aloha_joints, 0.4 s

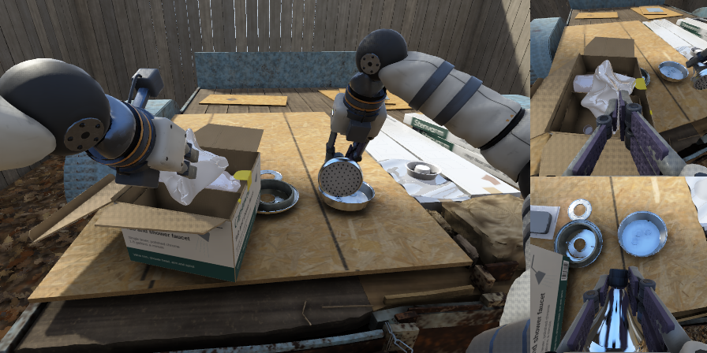R joints -39 87 -91 99 75 99 57, 370 -577 241, 32 -28 -91, -81 -58 -10, 28. L joints 137 -12 83 69 87 37 35, 483 -287 302, 43 -70 -57, -85 -52 0, 2. Torso joints 370. Camera 130 -69 486, 58 -67 -46, -75 -66 0
[2.386, -0.205, 1.444, 1.200, 1.527, 0.645, 0.604, 0.01, -0.685, 1.510, -1.584, 1.735, 1.301, 1.719, 0.988, 0.23, 0.370]

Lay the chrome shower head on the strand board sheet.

[2.329, -0.277, 1.440, 1.090, 1.586, 0.690, 0.499, 0.00, -0.740, 1.438, -1.670, 1.508, 1.368, 1.725, 0.743, 0.16, 0.370]
